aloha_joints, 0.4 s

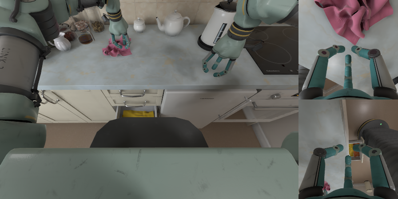R joints 101 55 -89 115 141 -119 -43, 437 -274 1039, 0 0 -100, -81 59 0, 29, tips 0 -23 147, 19 11 146, -20 11 146. L joints 103 15 -114 53 -97 87 3, 679 144 994, 15 -2 -99, 98 -11 15, 20, tips 0 18 147, 16 -9 146, -15 -9 146. Torso joints 368. Base. Head 0 60. Camera 94 -1 1386, 50 0 -87, 0 -100 0
[1.795, 0.254, -1.996, 0.923, -1.685, 1.525, 0.050, 0.14, 0.000, 0.018, 0.147, 0.016, -0.009, 0.146, -0.015, -0.009, 0.146, 1.768, 0.959, -1.546, 2.003, 2.455, -2.082, -0.753, 0.20, 0.000, -0.023, 0.147, 0.019, 0.011, 0.146, -0.020, 0.011, 0.146, 0.368, 0.000, 0.000, 0.000, -0.002, 1.046]

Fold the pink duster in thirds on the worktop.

[1.642, 0.064, -1.990, 0.446, -1.652, 1.533, -0.213, 0.14, 0.000, 0.018, 0.147, 0.016, -0.009, 0.146, -0.015, -0.009, 0.146, 1.763, 1.032, -1.549, 1.865, 2.451, -2.126, -0.824, 0.21, 0.000, -0.023, 0.147, 0.020, 0.011, 0.147, -0.020, 0.011, 0.147, 0.368, 0.000, 0.000, 0.000, -0.002, 1.046]
